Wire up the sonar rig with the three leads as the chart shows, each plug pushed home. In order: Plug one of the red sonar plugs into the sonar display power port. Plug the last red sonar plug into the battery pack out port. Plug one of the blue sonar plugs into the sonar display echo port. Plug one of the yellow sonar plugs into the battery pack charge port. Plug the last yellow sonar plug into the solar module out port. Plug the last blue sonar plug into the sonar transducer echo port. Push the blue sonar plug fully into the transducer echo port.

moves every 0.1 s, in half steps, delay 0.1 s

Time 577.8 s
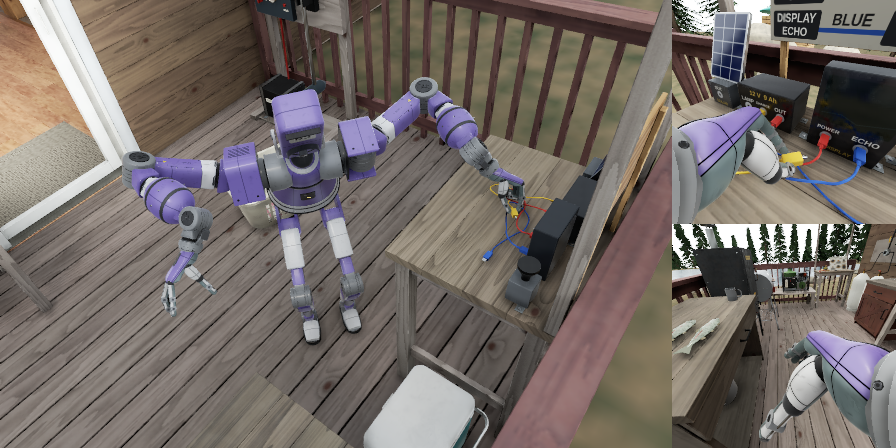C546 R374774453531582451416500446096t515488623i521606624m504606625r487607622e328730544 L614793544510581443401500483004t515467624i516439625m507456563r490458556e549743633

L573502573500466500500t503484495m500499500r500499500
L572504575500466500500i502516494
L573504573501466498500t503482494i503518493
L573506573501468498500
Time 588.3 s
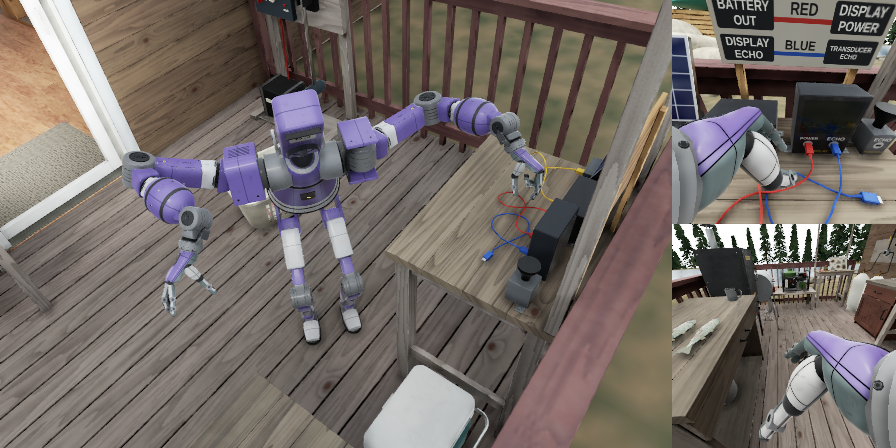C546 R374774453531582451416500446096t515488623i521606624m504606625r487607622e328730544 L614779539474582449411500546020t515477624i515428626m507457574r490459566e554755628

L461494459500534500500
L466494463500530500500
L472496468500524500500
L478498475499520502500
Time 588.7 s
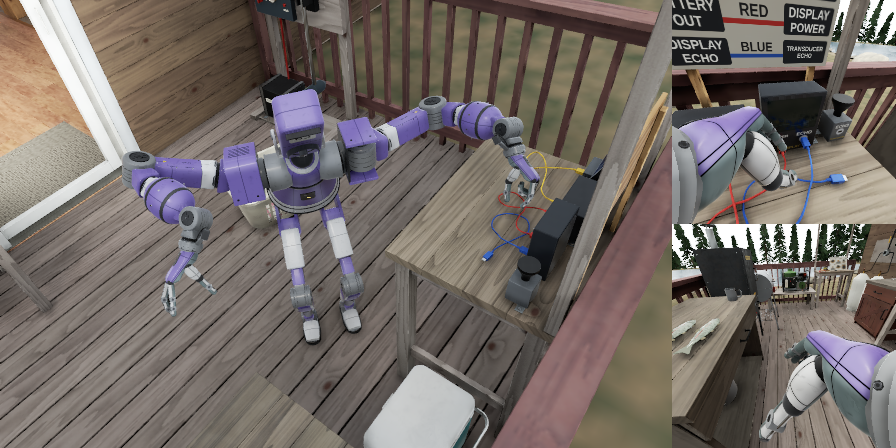C546 R374774453531582451416500446096t515488623i521606624m504606625r487607622e328730544 L606778531463582456424500565020t515477624i515428626m507457574r490459566e558757624

L485498485499514502500
L493498495
hold
hold
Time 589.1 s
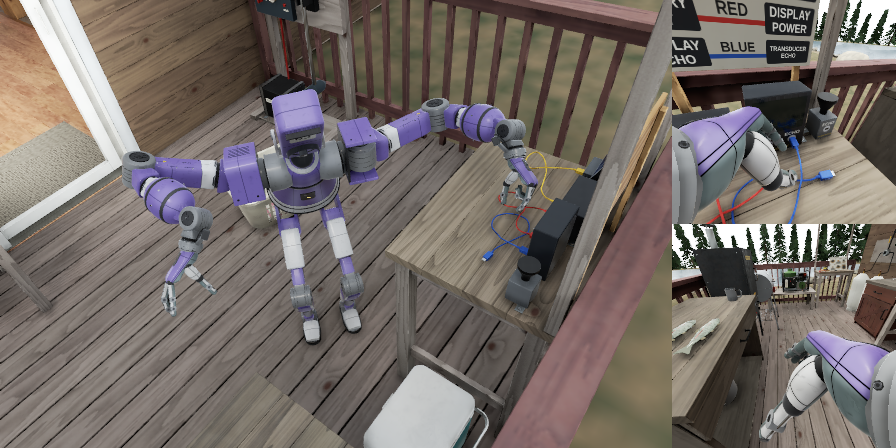C546 R374774453531582451416500446096t515488623i521606624m504606625r487607622e328730544 L604778530460582458428500569020t515477624i515428626m507457574r490459566e559757622

hold
hold
hold
L501502498
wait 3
B499498500
B496493500
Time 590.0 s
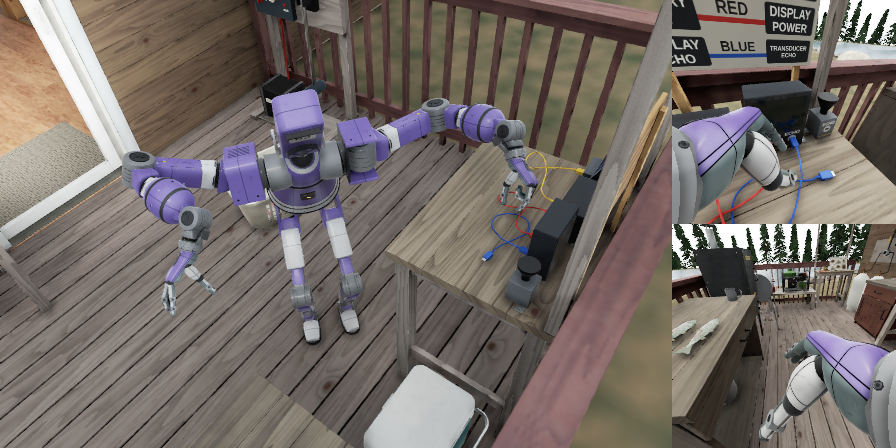C546 R374774453531582451416500446096t515488623i521606624m504606625r487607622e327730544 L604778529460582458428500569020t515477624i515428626m507457574r490459566e559757622

B493487500
B489480500
B486474500
B484469500
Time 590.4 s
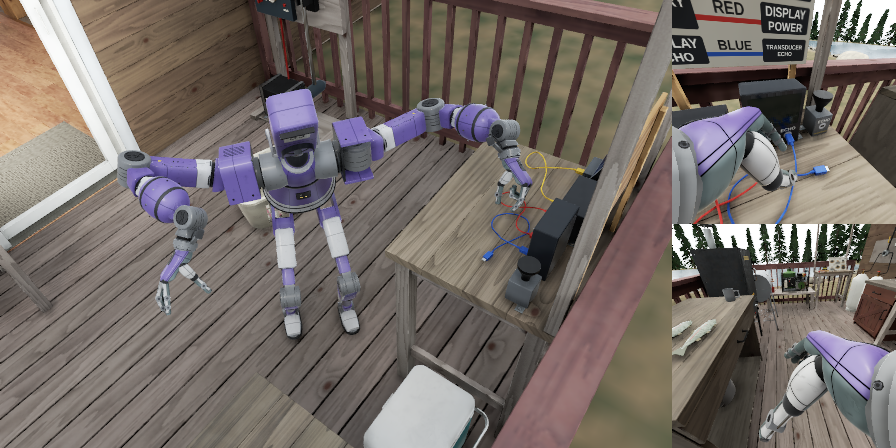C546 R367774455530582451416500446096t515488623i521606624m504606625r487607622e319730547 L597778531460582458428500569020t515477624i515428626m507457574r490459566e550757624

L498498499 B484467500
B483467499
B484468499
B485471500
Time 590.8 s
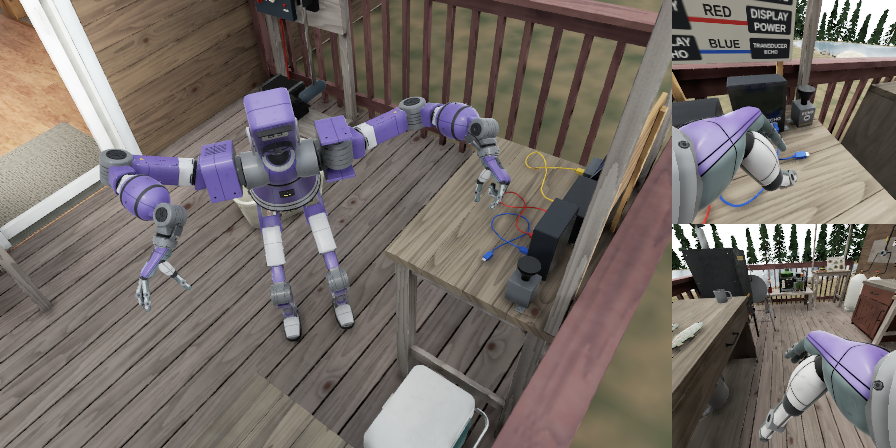C546 R351774460531582451415500447096t515488623i521606624m504606625r487607622e303730551 L581778535460582458428500569020t515477624i515428626m507457574r490459566e535757628

B487475500
B490481500
B493487500
hold
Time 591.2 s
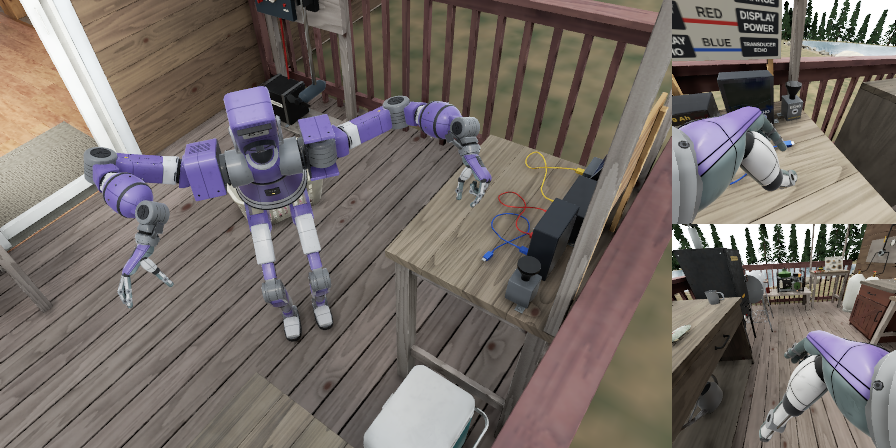C546 R340774463531582451415500447096t515488623i521606624m504606625r487607622e293730553 L570778538460582458428500569020t515477624i515428626m507457574r490459566e525757631

hold
hold
hold
hold
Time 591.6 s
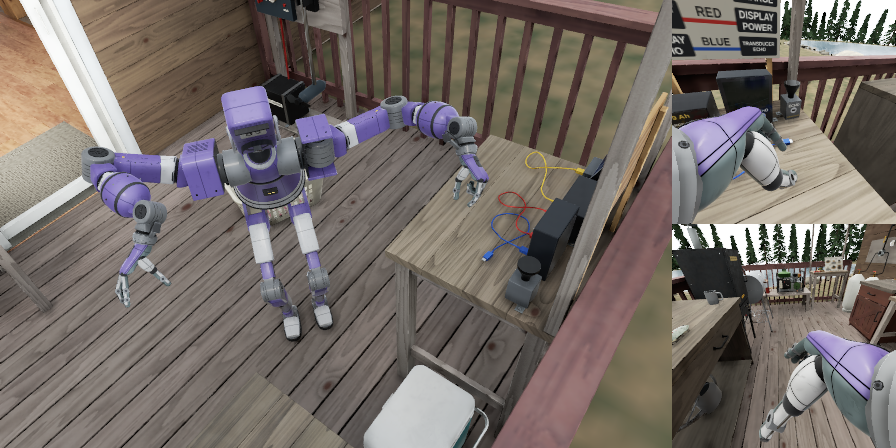C546 R340774463531582451416500447096t515488623i521606624m504606625r487607622e293730553 L570778538460582458428500569020t515477624i515428626m507457574r490459566e525757631

hold
hold
L513510490
L527520479
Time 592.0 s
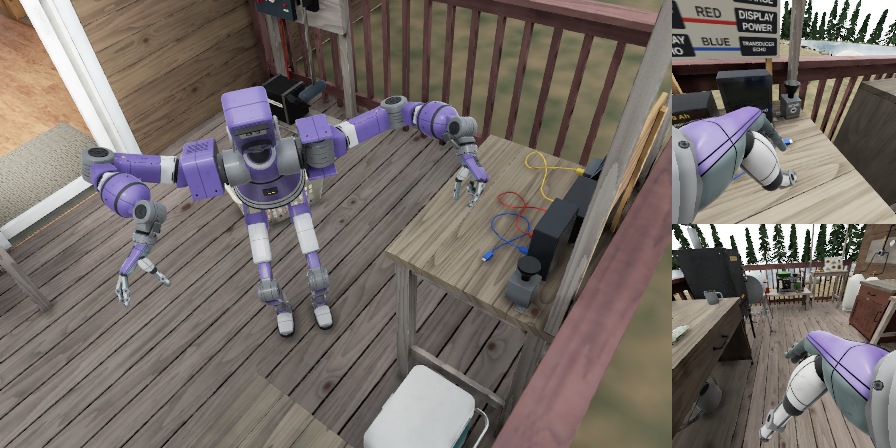C546 R339774463531582451415500447096t515488623i521606624m504606625r487607622e293730553 L570778538460582458428500569020t515477624i515428626m507457574r490459566e525757630

L543532466
L553540458
L563548451
L569552447
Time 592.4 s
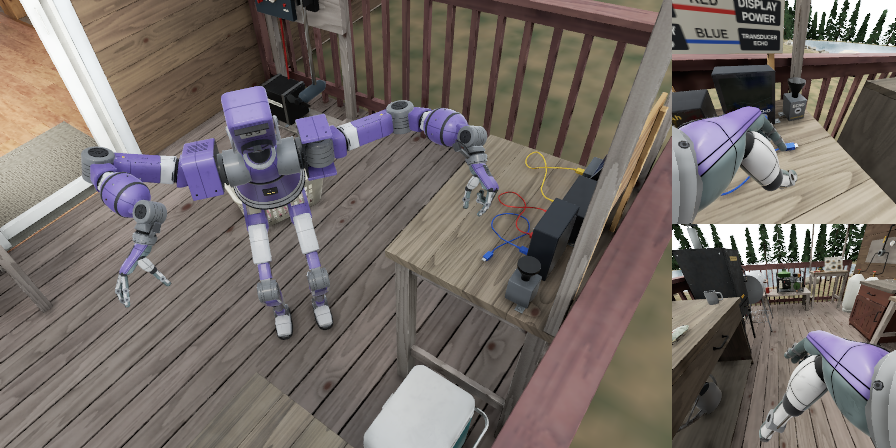C546 R339774463531582451415500447096t515488623i521606624m504606625r487607622e293730553 L580785530460581458428500570020t515477624i515428626m507457574r490459566e531758618

L563548449
L554540456501498498500
L539530469
L528522480
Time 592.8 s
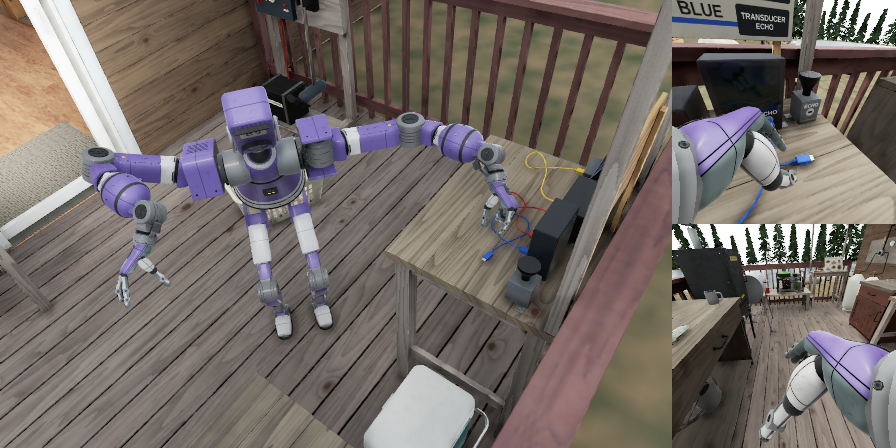C546 R339774463531582451415500447096t515488623i521606624m504606625r487607622e293730553 L592795520460582459428500569020t515477624i515428626m507457574r490459566e536759600

L516510489
hold
L500500500
hold
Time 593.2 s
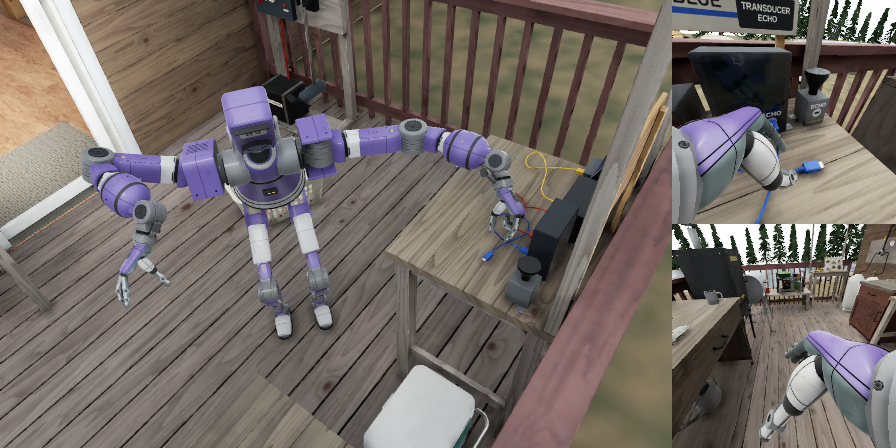C546 R339774463531582451415500447096t515488623i521606624m504606625r487607622e293730553 L595797518460582459428500569020t515477624i515428626m507457574r490459566e536759597

L498502499
L492510492
L486518483
L476528474
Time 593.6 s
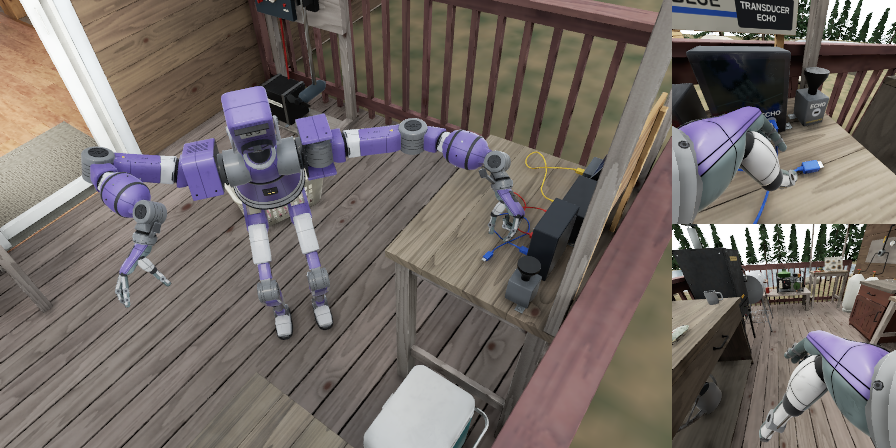C546 R339774463531582451415500447096t515488623i521606624m504606625r487607622e293730553 L594798517460582458428500569020t515477624i515428626m507457574r490459566e536759598

L472536468
L474536474
L482532481
L490524489
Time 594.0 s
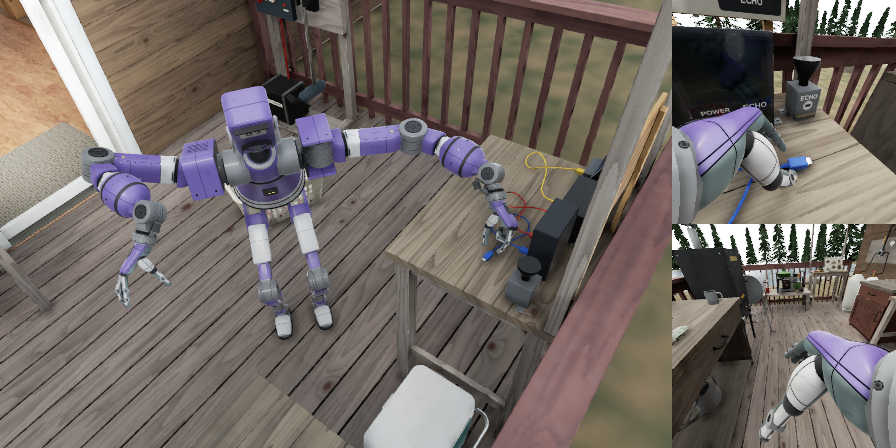C546 R339774463531582451415500447096t515488623i521606624m504606625r487607622e293730553 L589806511460582458428500569020t515477624i515428626m507457574r490459566e536760598

L494516493r500501500
L499508497
L500504500
hold
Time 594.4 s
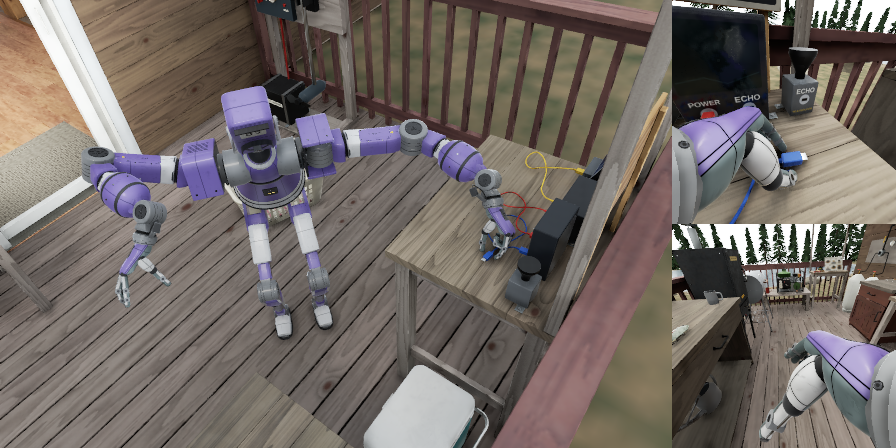C546 R339774463531582451415500447096t515488623i521606624m504606625r487607622e293730553 L588809510460582458428500569020t515477624i515428626m507457574r490460566e536760598

Lt500498501i500503500
Lt500496501i500506500
Lt500496500
Lt500494500i500506500
Lt500494500i500506500
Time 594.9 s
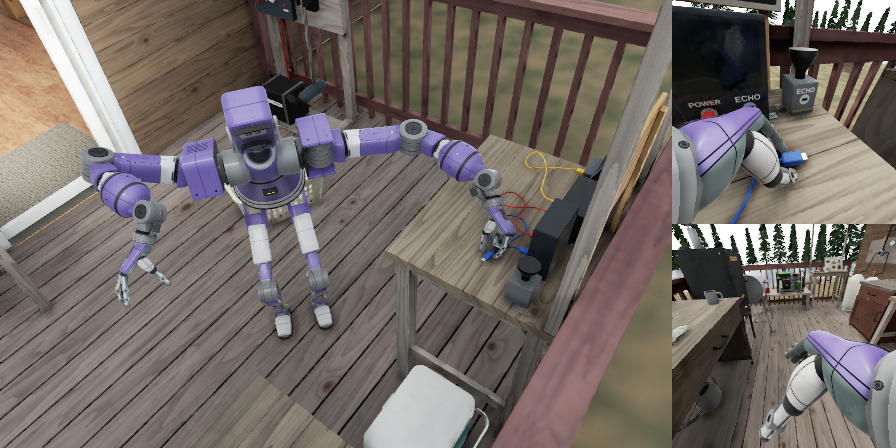C546 R339774463531582451415500447096t515488623i521606624m504606625r487607622e293730553 L588809510460582458428500569014t515474625i515434626m507457574r490460566e536760598

Li501506500
Lt500494500i501506500
Lt499494500
Lt500490497i501509497
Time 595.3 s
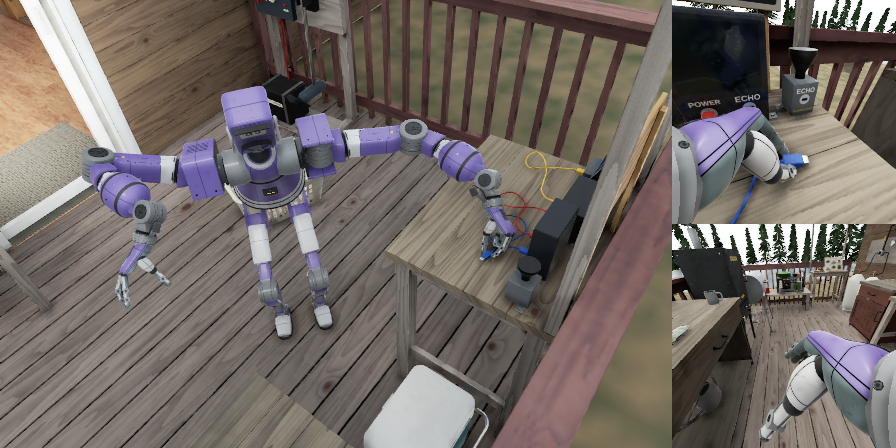C546 R339774463531582451415500447096t515488623i521606624m504606625r487607622e293730553 L588809510460582458428500569007t516470625i516439626m507457574r490460566e536760598

Lt501475491i504524490m500500498r500499498
Lt503463483i507535482m500500497r500500497
Lt503469487i506530486m500500497r500500497
Lt501477492i504522492m500500497r500500497
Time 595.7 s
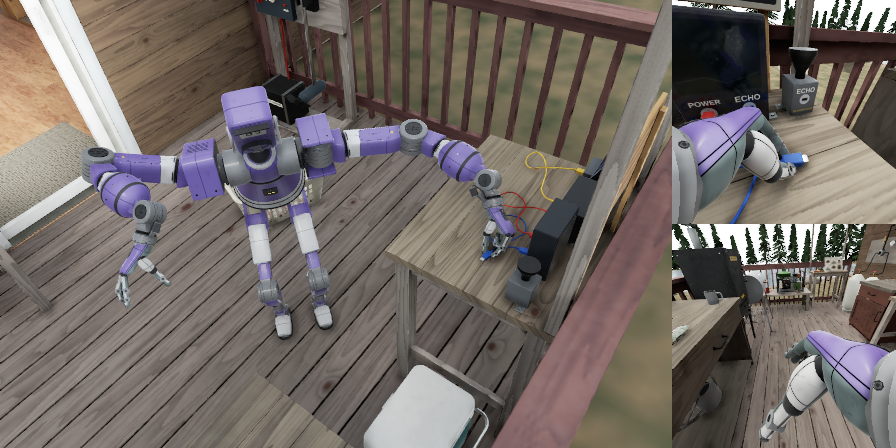C546 R339774463531582451415500447096t515488623i521606624m504606625r487607622e293730553 L588809510460582458428500569004t516468625i516441626m507456572r490460564e536760598

Lt501480493i503519493m500500497r500500497
Lm500500497r500500497
Lm500500497r500500497
Lt501478493i504521492m500500497r500499497
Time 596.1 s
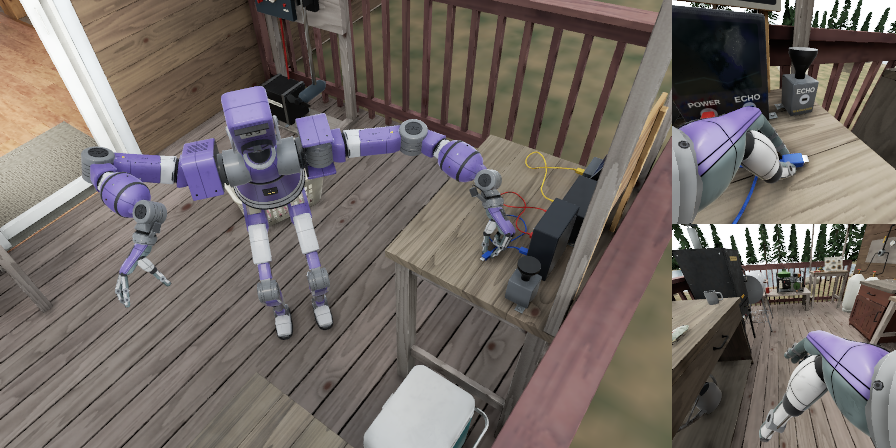C546 R339774463531582451415500447096t515488623i521606624m504606625r487607622e293730553 L588809510460582458428500569004t516468625i515440626m507456568r490460560e536760598

L500498500t501480494i503520493m500500497
L500486500m500500497r500499498
L500470500t501480493r500499498
L498454499500496500500i504521492m500499498
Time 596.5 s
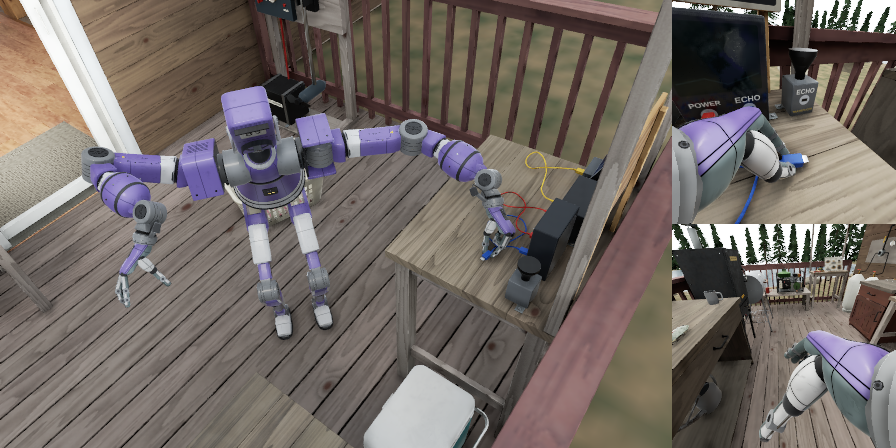C546 R339774463531582451415500447096t515488623i521606624m504606625r487607622e293730553 L588807510460582458428500569004t515468625i515441626m507456564r490459557e536760598

L497444497500490500500
L497454492500480500500
L497468488500472500500t502476491i503524490r500499500
L493482486500468500500t503472489i504528488
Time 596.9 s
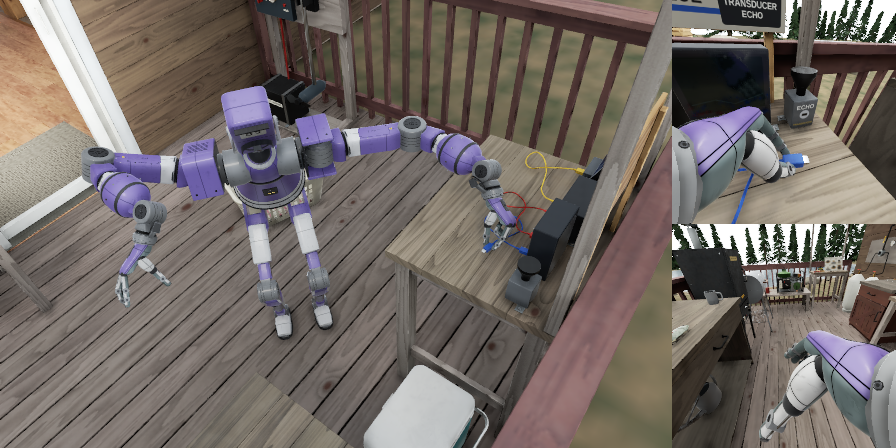C546 R339774463531582451415500447096t515488623i521606624m504606625r487607622e293730553 L587797509465582455421500561005t515468625i517440627m507455563r490458556e536758602

L491490485500466500500t504469487i503531485
L493494486500464500500t506466485i502534482
L492496483499464502500t508463483i507537480
L492496483499464502500t508462481i508538478
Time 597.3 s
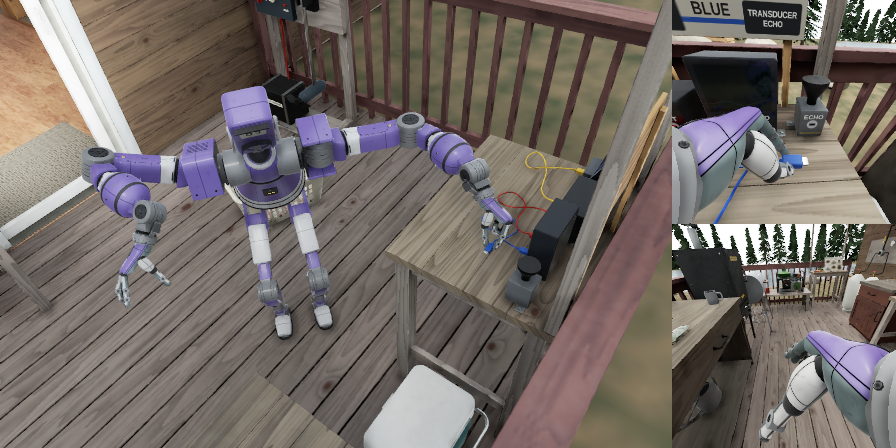C546 R339774463531582451415500447096t515488623i521606624m504606625r487607622e293730553 L586795505478582447408500538004t513467625i516441626m507455563r490457556e535758605

L493496486500464500500i508538479
L494496484500462500500t506465484i507535482
L494498484500464500500t504468486i506532484
L492498483500464500500t503471488i505529487
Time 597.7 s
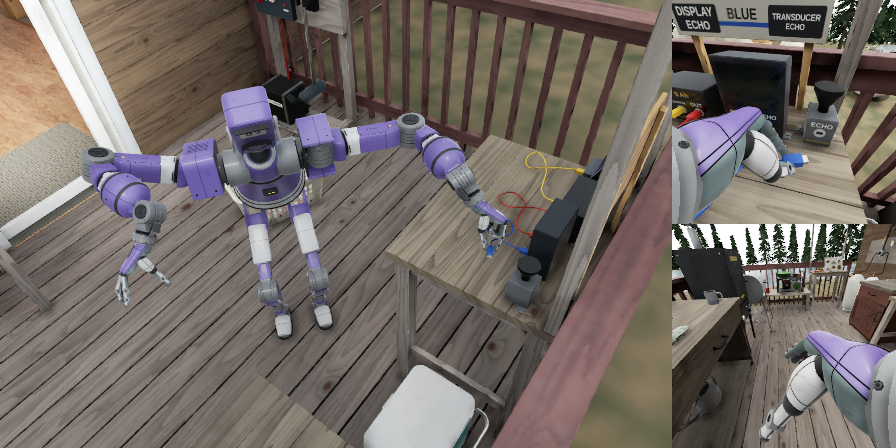C546 R339774463531582451415500447096t515488623i521606624m504606625r487607622e293730553 L585794502492582443401499513004t515467625i516441626m507455563r490457556e536758602

L492500483500464500500t502478492i503522491m500500499r500499499
L493500482500464500500
L493502482500464500500t503480493i504521492
L492502483501464498500t503478492i504523491
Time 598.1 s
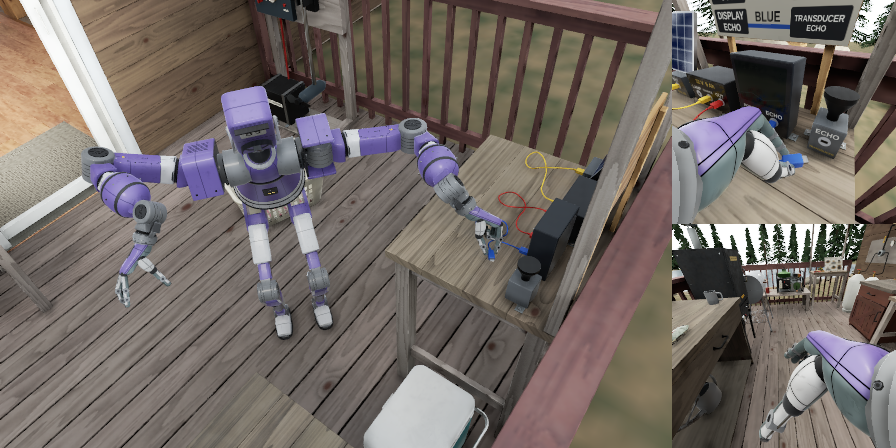C546 R339774463531582451415500447096t515488623i521606624m504606625r487607622e293730553 L584793498508582443401500486004t515467625i515440626m507455562r490456555e537759594

L492504483501464498500t503474490i505526489r500501501e503500447
L493504482500464500500t503471488i505529486m500500501e501496442
L493504482500464500500t503472489i505528487
L493508482502464501500t502480493i503521492m499500500r499500499
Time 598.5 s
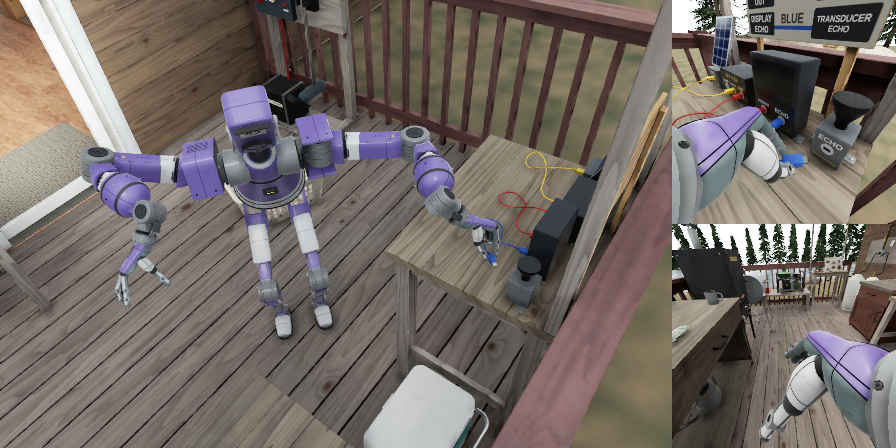C546 R339774463531582451415500447096t515488623i521606624m504606625r487607622e293730553 L583794495523582447409500459004t515467625i517441626m507455562r490457556e537759582

L493508482502464501500
L493508482501464498500t503478492i503522491
L493508482501464498500t503479493i504521492
L493510482502466501500r500500501
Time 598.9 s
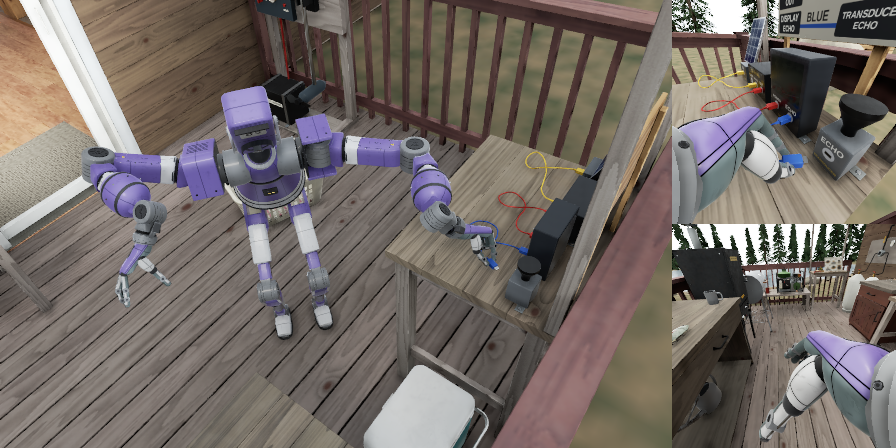C546 R339774463531582451415500447096t515488623i521606624m504606625r487607622e293730553 L582796491537582456423500436005t514468625i515441626m506455562r489457555e534760568

L495508482500466500500
L496508483501468498500
L500508480501474498500
L512508477500482500500
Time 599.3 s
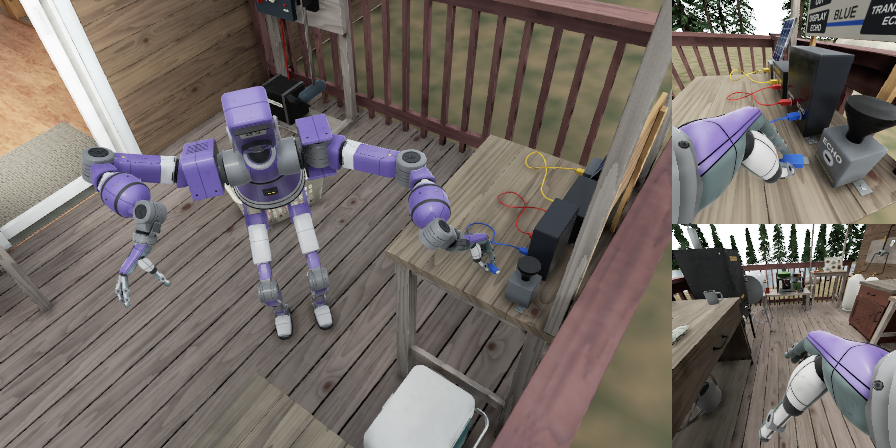C546 R339774463530582451415500447096t515488623i521606624m504606625r487607622e293730553 L581798488547582467441501419005t514468625i518441627m506455562r489457556e529762555

L523508473500488500500
L522506479500494500500t503478492i502522491
L514504487t504474491i503526489
L509500495t503476491i502524489
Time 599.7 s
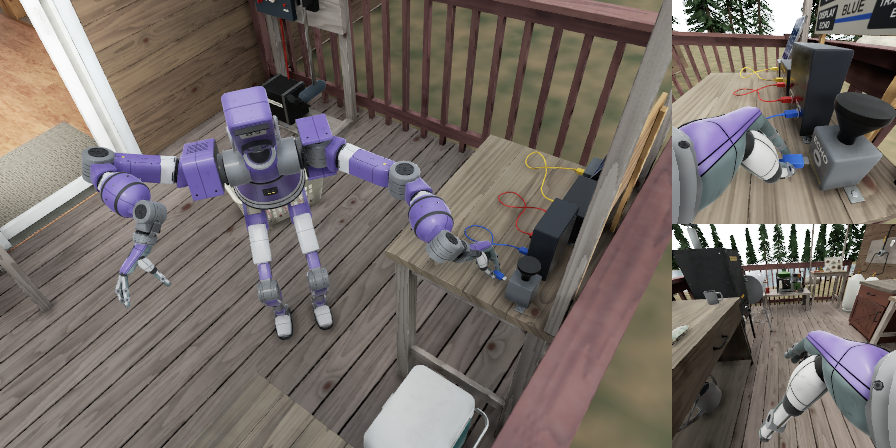C546 R339774463531582451415500447096t515488623i521606624m504606625r487607622e293730553 L585799483549582470447501415004t514467625i518441627m506455562r489457556e524762546

Lt503480493i502521492
hold
Lt503479493i502520492
hold
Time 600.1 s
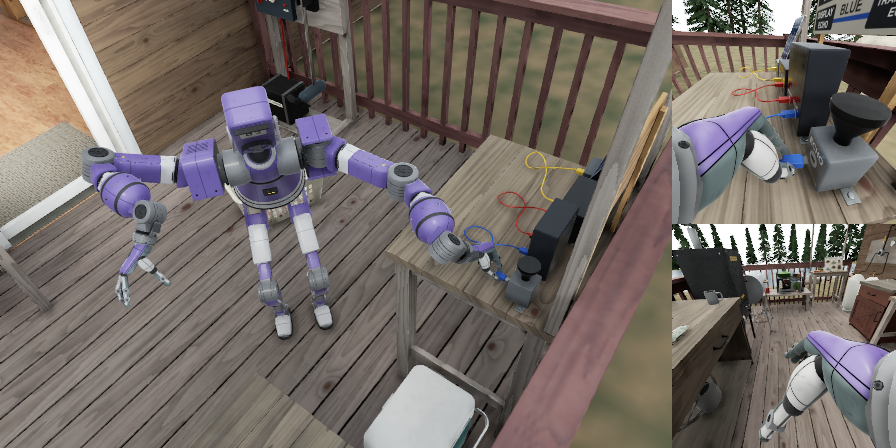C546 R339774463531582451415500447096t515488623i521606624m504606625r487607622e293730553 L586799483549582470447501415005t514468625i516441626m506455562r489457556e523762545

hold
L501500498
hold
L499500497
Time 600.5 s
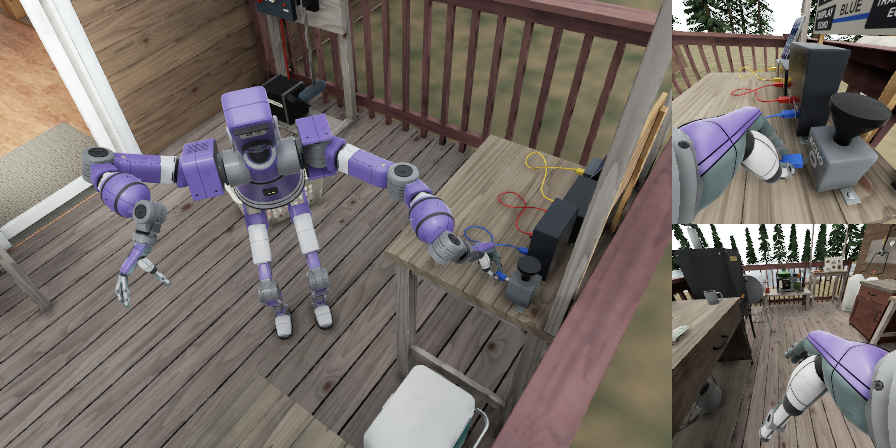C546 R339774463531582451415500447096t515488623i521606624m504606625r487607622e293730553 L586799482549582470447501415005t514468625i515441626m506455562r489457556e523762545

hold
hold
hold
L503498499500496500500
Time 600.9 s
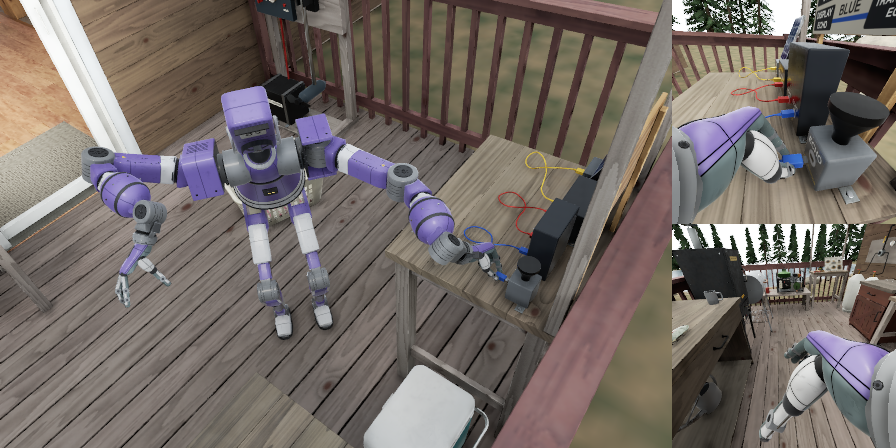C546 R339774463531582451415500447096t515488623i521606624m504606625r487607622e293730553 L586799482549582470447501415005t514468625i515441626m506455562r489457556e523762545

L503496497500492500500
hold
hold
hold
